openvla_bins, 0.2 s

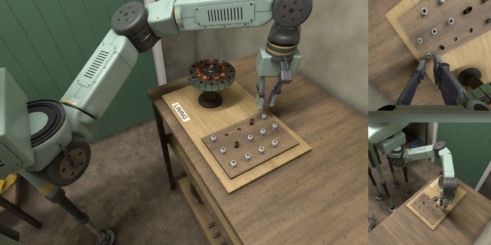R 224 -62 609, 6 68 73, -100 -1 8, 18. Base. Camera 501, -6 -68 -73

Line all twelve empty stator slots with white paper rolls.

130 136 135 127 122 121 38 128 128 128
